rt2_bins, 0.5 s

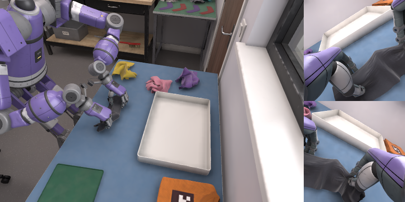R 463 -179 42, 3 12 -99, 100 -1 3, 0, tips 18 37 123, 21 53 126, 3 48 126, -12 54 121. L 465 -31 20, 3 -11 -99, -100 0 -3, 38, tips 19 -13 125, 22 -67 126, 4 -65 126, -13 -62 121. Base. Camera 790 -712 762, -15 71 -69, 97 24 3

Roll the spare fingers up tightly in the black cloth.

0 128 129 135 128 128 128 255 128 128 128 128 128 128 128 128 128 128 128 128 128 128 128 128 128 128 193 128 128 128 128 128 128 128 128 128 128 128 128 128 128 128
